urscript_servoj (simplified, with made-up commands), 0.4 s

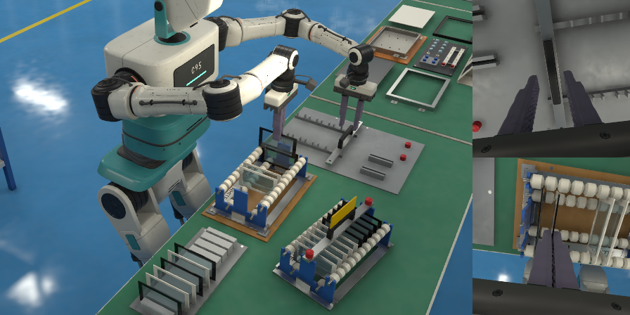R joints 103 -7 -92 85 -77 87 -89, 363 115 170, 0 0 -100, 0 -100 0, 1. L joints 81 64 -81 87 86 -90 -67, 487 414 89, 0 0 -100, -100 0 0, 37. Torso joints 351. Base. Camera 937 -1163 1116, -39 70 -60, 86 51 3
right: servoj([1.7945, -0.1171, -1.6117, 1.4778, -1.3408, 1.5268, -1.5562])
right: rq_move(253)
left: servoj([1.4063, 1.1161, -1.4144, 1.5159, 1.4973, -1.5742, -1.1766])
left: rq_move(181)
set_torso([0.351])
set_base([0.000, 0.000, 0.0000])

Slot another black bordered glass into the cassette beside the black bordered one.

right: servoj([1.7789, -0.1173, -1.6251, 1.4806, -1.3557, 1.5119, -1.5556])
right: rq_move(255)
left: servoj([1.4061, 1.1158, -1.4144, 1.5151, 1.4973, -1.5743, -1.1769])
set_base([0.000, 0.000, 0.0002])
